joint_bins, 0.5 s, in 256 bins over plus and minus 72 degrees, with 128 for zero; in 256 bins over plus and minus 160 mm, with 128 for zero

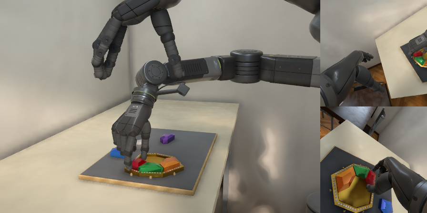R joints 106 34 -96 67 119 -58 -45, 644 -137 37, 0 0 -100, 34 94 0, 32, tips 15 14 124, 15 79 125, 7 44 72, -10 40 62, -22 39 57. L joints 122 23 -74 85 73 -98 59, 585 69 277, 0 0 -100, -100 0 0, 96, tips 15 12 123, 21 -106 124, 4 -106 125, -13 -107 122, -28 -104 102. Torso joints 148. Camera 493 525 321, 13 -97 -22, -99 -13 -1

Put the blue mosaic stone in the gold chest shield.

130 128 129 127 128 125 129 86 128 128 128 128 128 128 128 128 129 128 128 131 128 128 129 128 128 128 128 128 128 128 255 128 128 128 128 128 128 128 128 128 128 128 128 128 128 128 128
